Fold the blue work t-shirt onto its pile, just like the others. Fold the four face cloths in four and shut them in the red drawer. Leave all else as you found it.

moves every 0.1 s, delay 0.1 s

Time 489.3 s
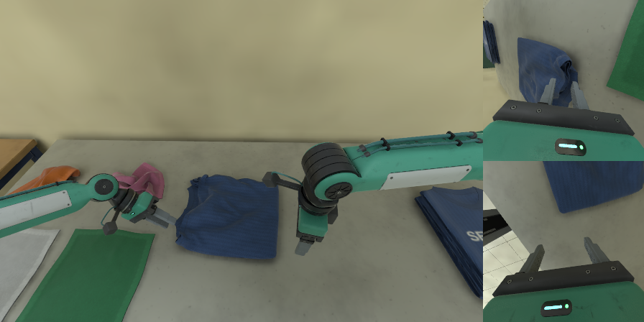C546 R534621305500600500531500595082e626562308 L446653330565576492425565509032e348583272 E500546

R478502520500517500500e477499517 L501483514501500510500
R475502522500517500500 L501482516501500510506
R473502523500517500500 L502482518501500509500
R473502523500517500504 L502482519501500509506
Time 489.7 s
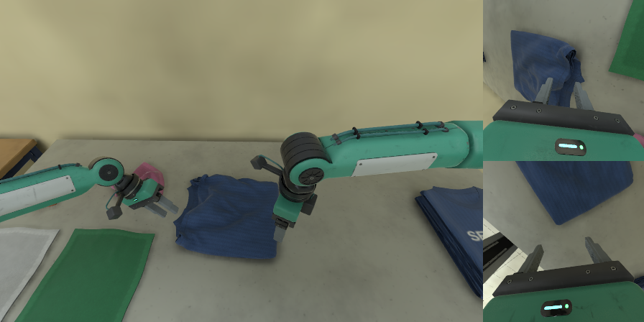C546 R524622314500600500553500585086e615562315 L446646336553584494416554510044e351580278 E500546

R474502522501516500500 L502484519502500510500
R476502519501516500500 L502486519502500510507
R478502516500516501500 L503487520501500510500
R480502514500516501503 L506488520501501510507
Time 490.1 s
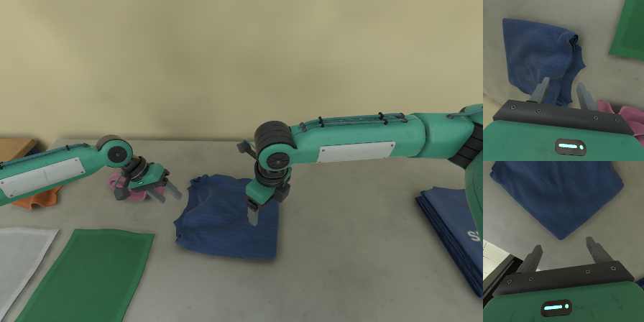C546 R513623323501600500572500570090e605564321 L446640344542591496410542511057e356578287 E500546

R481502514501516500500 L509489522502501510500e520492529
R481502513501516500500 L512489522502501510506
R480502512500516500500 L515490524502501510500
R481503511500516501503 L518491525501501510507
